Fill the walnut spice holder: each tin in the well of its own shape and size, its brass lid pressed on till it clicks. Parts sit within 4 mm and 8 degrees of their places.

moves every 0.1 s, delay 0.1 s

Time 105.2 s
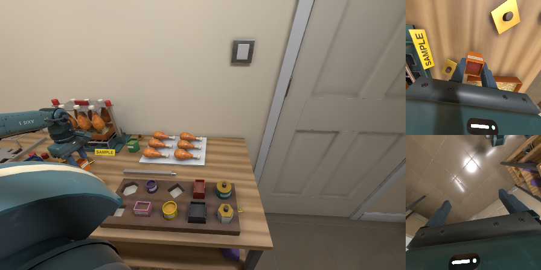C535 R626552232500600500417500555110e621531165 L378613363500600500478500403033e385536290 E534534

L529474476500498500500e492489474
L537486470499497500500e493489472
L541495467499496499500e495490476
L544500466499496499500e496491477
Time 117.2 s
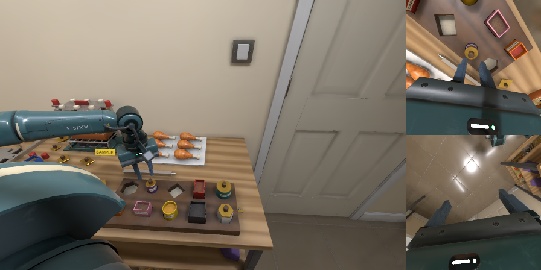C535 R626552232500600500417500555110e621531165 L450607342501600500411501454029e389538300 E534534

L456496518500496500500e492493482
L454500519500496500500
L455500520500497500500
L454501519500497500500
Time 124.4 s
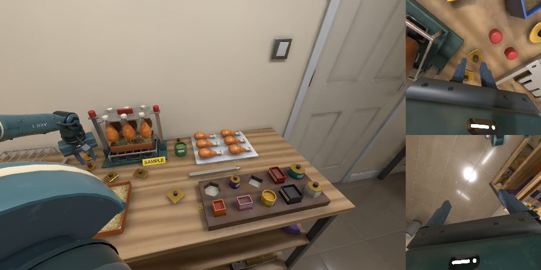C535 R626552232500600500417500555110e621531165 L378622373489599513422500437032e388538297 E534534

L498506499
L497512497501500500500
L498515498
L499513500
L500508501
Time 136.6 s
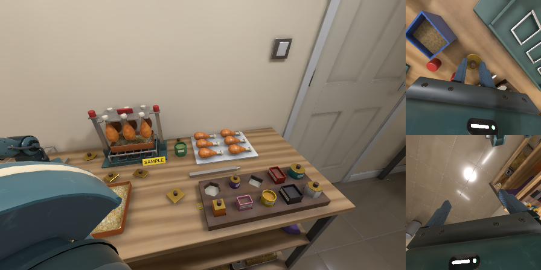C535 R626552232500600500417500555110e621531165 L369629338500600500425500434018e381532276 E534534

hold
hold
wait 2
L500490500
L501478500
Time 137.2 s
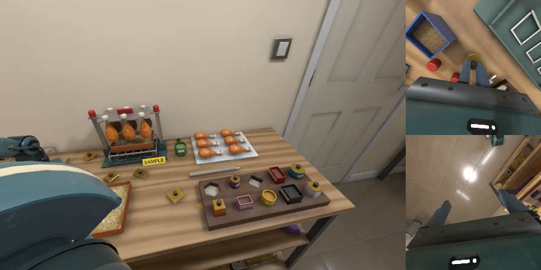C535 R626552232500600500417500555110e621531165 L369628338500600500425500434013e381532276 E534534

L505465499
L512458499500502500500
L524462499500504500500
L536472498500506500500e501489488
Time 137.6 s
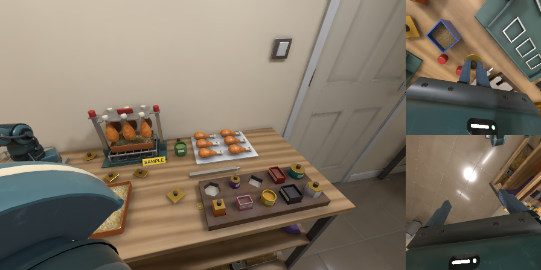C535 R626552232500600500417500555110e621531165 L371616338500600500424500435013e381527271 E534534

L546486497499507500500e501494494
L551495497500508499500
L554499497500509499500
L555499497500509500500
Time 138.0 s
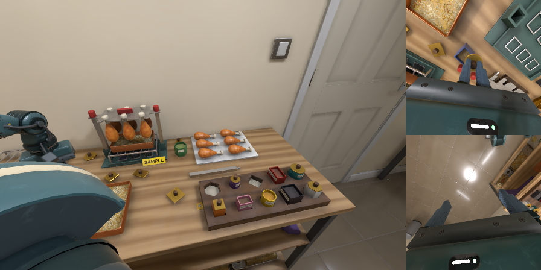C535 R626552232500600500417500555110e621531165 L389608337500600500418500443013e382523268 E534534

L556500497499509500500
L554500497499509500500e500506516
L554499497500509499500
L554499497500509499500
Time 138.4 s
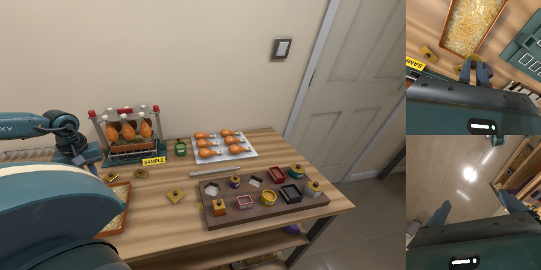C535 R626552232500600500417500555110e621531165 L415608336499600500410499455013e382525275 E534534

L554500497500508500500
L554500497500508500500
L554499497500509500500
L554499497500509500500
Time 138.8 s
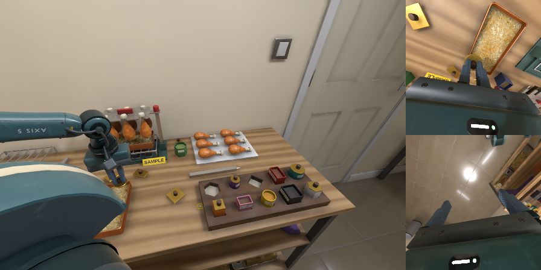C535 R626552232500600500417500555110e621531165 L438607334500600500406500467013e385530289 E534534

L555499497500509499500
L555499497500509499500
L554499497500509500500
L555499497500509500500
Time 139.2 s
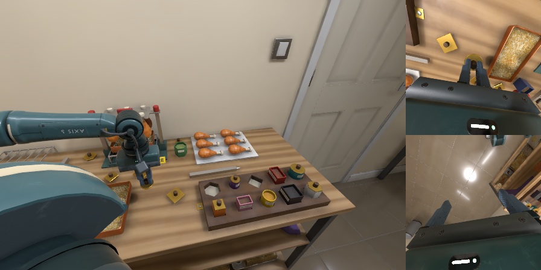C535 R626552232500600500417500555110e621531165 L461607333500600500402500479013e394542307 E534534

L555500497500509500500
L554500497500509500500e543528539
L555499497500509500500e550523537
L555499497500509500500
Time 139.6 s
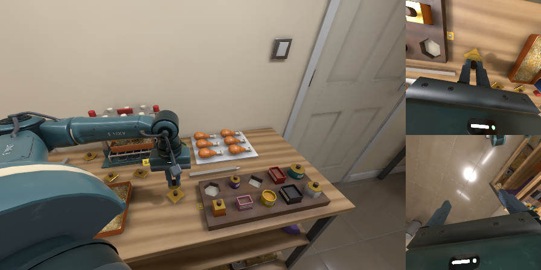C535 R626552232500600500417500555110e621531165 L481607332500600500400500490013e407553320 E534534

L555499497500509499500
L554499497500509499500
L554499497500509500500
L554500497500509500500
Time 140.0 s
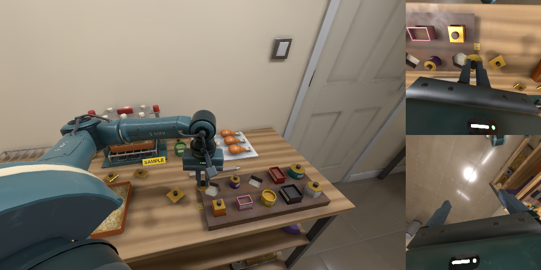C535 R626552232500600500417500555110e621531165 L504606331500600500400500503013e429560332 E534534

L555500496500509499500
L554499496500508499500
L555499497500509499500
L554499497500509500500
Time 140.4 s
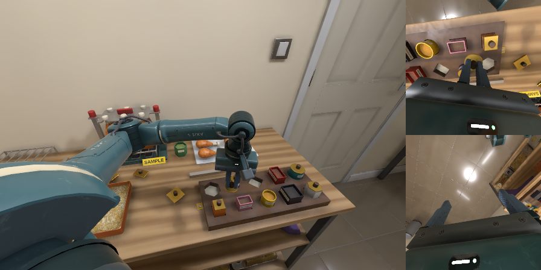C535 R626552232500600500417500555110e621531165 L530606329500600500402500517013e459563337 E534534

L552499497500508500500
L549499497501508499500
L539499498501506499500
L527499499500505499500
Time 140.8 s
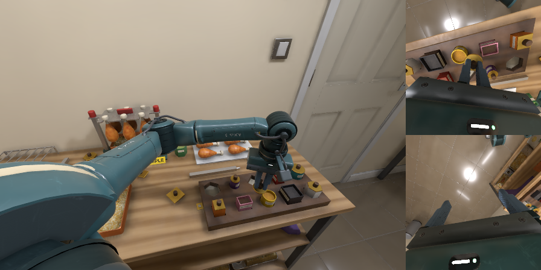C535 R626552232500600500417500555110e621531165 L551605328500600500404500529013e478561334 E534534

L513500500
L505500500
hold
hold
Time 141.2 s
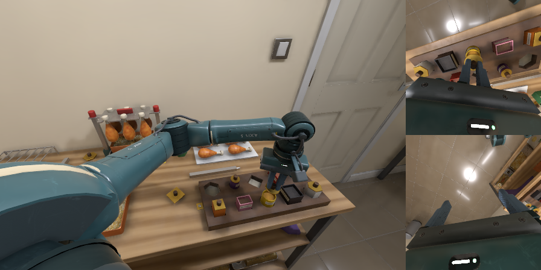C535 R626552232500600500417500555110e621531165 L556605328500600500405500532013e482561333 E534534

L500509502
L500518503501500499500
L499521502
L500519501
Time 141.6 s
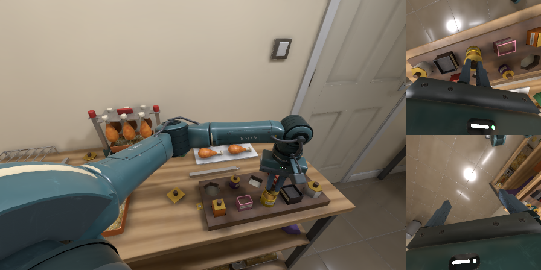C535 R626552232500600500417500555110e621531165 L556610329501600501405501532013e481563332 E534534

L500516500
L500515500
L500515500
L500518500
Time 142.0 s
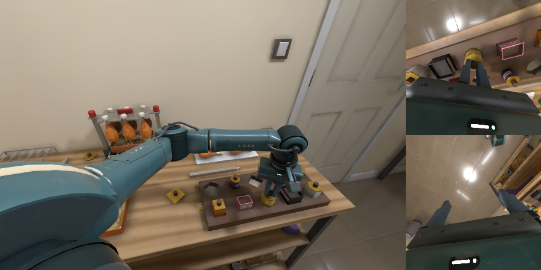C535 R626552232500600500417500555110e621531165 L556615329501600501405501532013e481565332 E534534

L500518500
hold
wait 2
L499510500
L499504500
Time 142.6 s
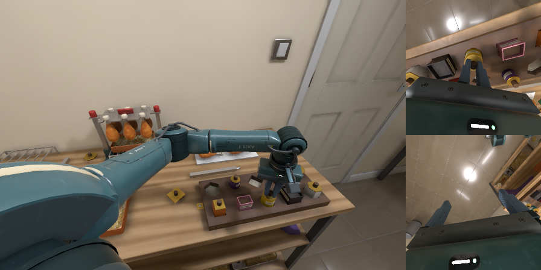C535 R626552232500600500417500555110e621531165 L556616330501600501405501532013e481565333 E534534

L499499500
L499496500
L499495500
hold
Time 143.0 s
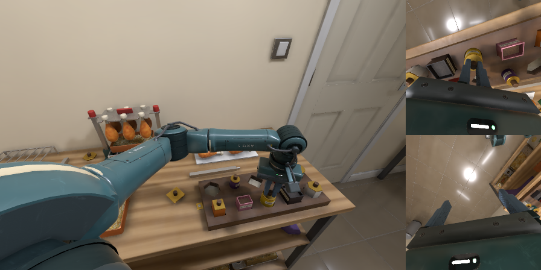C535 R626552232500600500417500555110e621531165 L556615329501600501405501532013e480565332 E534534

hold
hold
L500503500
L500507500500500500515
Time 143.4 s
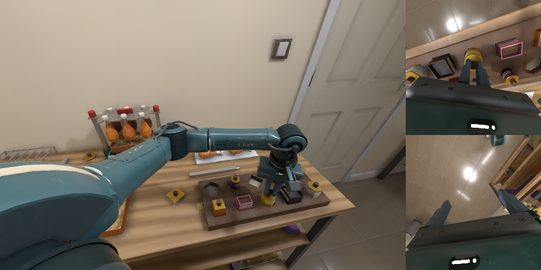C535 R626552232500600500417500555110e621531165 L556615329501600501405501532013e480565332 E534534

L500505500
L500500500
hold
L500498500
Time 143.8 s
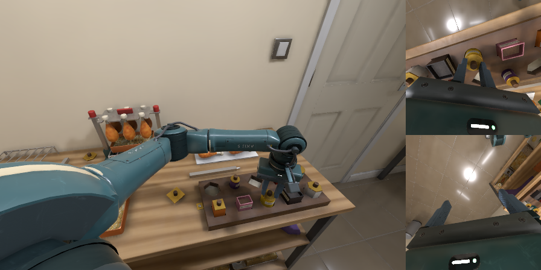C535 R626552232500600500417500555110e621531165 L556615329501600501405501532028e480565332 E534534

L499490500
L497480500500499500500
L488474502500495500500
L477475503500492500500
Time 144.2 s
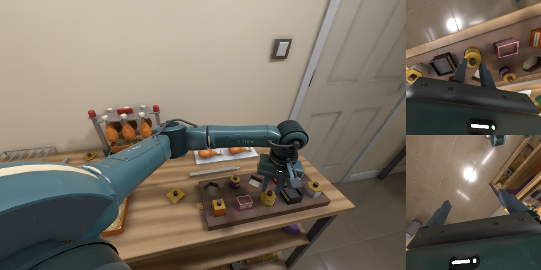C535 R626552232500600500417500555110e621531165 L555610329501600501405501531028e480563333 E534534

L462484504500488500500
L452494504500484501500
L447501505500483501500
L447503505500483500500e448506501
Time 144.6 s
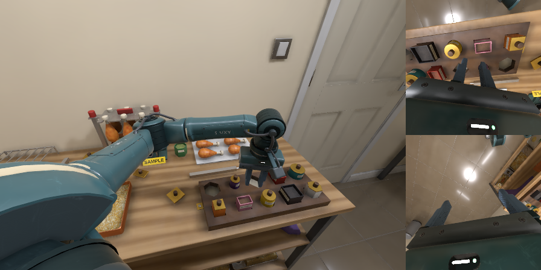C535 R626552232500600500417500555110e621531165 L535605331501600501400501509028e461562337 E534534

L446503505499482500500
L445503505499482501500
L445502505500482501500
L447503505500482501500
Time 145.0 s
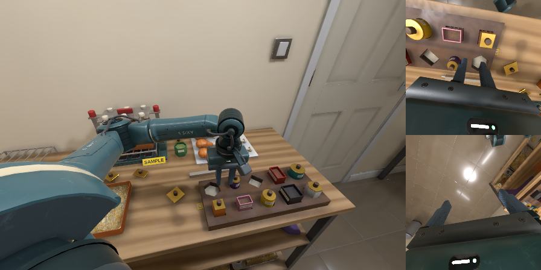C535 R626552232500600500417500555110e621531165 L515605333501600501401501487028e444562336 E534534

L446503505499482501500
L446503505499482500500
L445502505500482500500
L446502505500483501500
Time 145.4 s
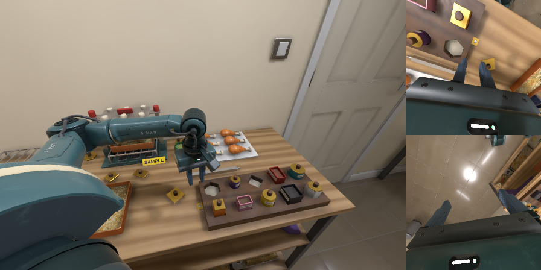C535 R626552232500600500417500555110e621531165 L490607335501600501409501458028e415557326 E534534

L447503505500483501500
L447503505500482500500
L446502505500482500500
L446502505499482500500
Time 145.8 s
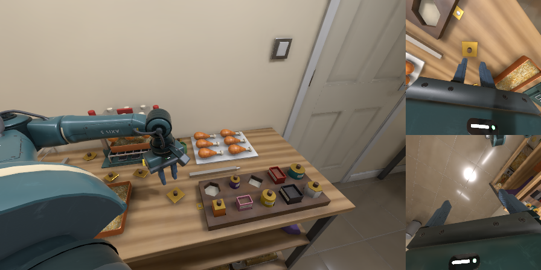C535 R626552232500600500417500555110e621531165 L467608337500600501423501436028e397545311 E534534

L447502506499483500500
L446503506500482500500
L446503505500482501500
L445502505500482501500e487478466
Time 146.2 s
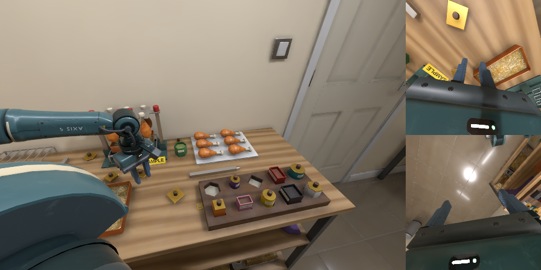C535 R626552232500600500417500555110e621531165 L447609339500600500439500421028e389535299 E534534

L446502505500483500500
L446502505500482500500
L447503505500482500500
L446503505500482500500
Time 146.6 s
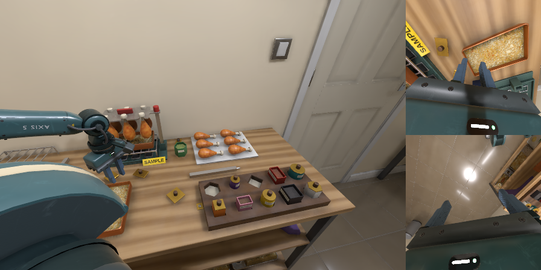C535 R626552232500600500417500555110e621531165 L422610341500600500465500406028e384525283 E534534

L446502505500483500500
L447502505500483501531e497498486
L450504505500483501500
L456507505500485500500
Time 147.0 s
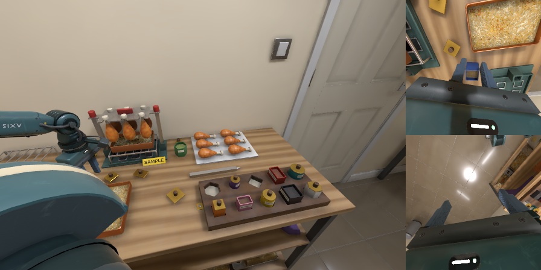C535 R626552232500600500417500555110e621531165 L399611343500600500489500401042e383524277 E534534

L468511503500490500500
L482513502500494500500
L493509501
L498503500
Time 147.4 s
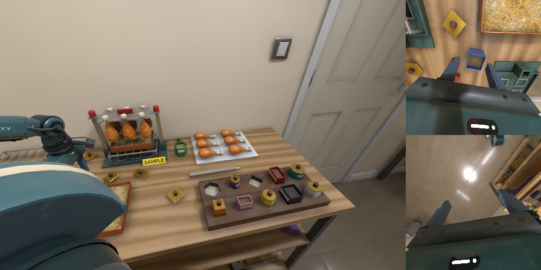C535 R626552232500600500417500555110e621531165 L390615344501600500500500400059e383525278 E534534

hold
hold
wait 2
L499505497500500501500
L499511495
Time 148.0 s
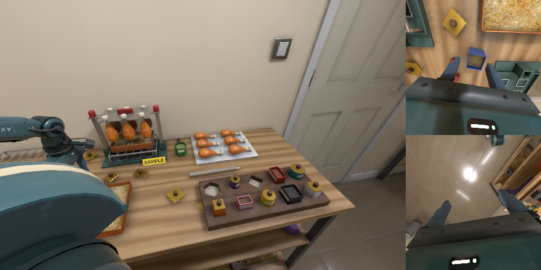C535 R626552232500600500417500555110e621531165 L390616344500600500500500400059e383525278 E534534

L499516496
L499517499
L499515500
L500511500
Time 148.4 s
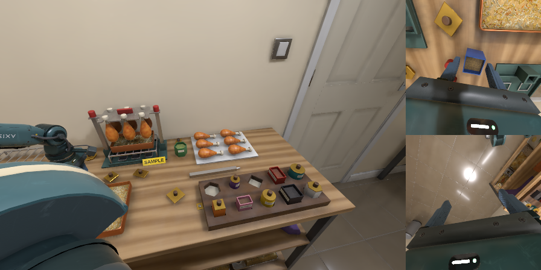C535 R626552232500600500417500555110e621531165 L390622342500600500500500400059e383525280 E534534

L500506500
L500502500
hold
L500500500500500500460
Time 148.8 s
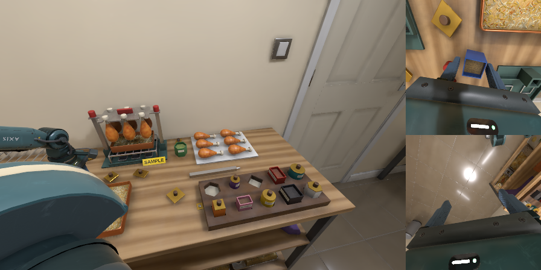C535 R626552232500600500417500555110e621531165 L390624342500600500500500400059e383526281 E534534

L500500500500500500460
L500500500500500500460
L500500500500500500460
L500500500500500500490
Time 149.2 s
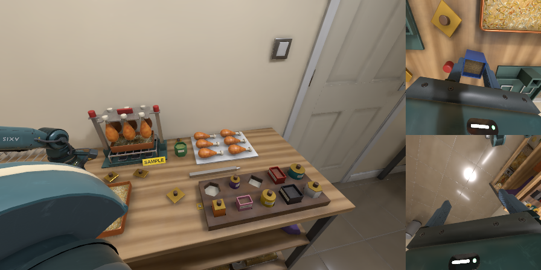C535 R626552232500600500417500555110e621531165 L390624342500600500500500400041e383526281 E534534

L500500500500500500490
L500500500500500500490
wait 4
L500490500
L501477500
L502462500500501500500e498491483
L505453500500502500500
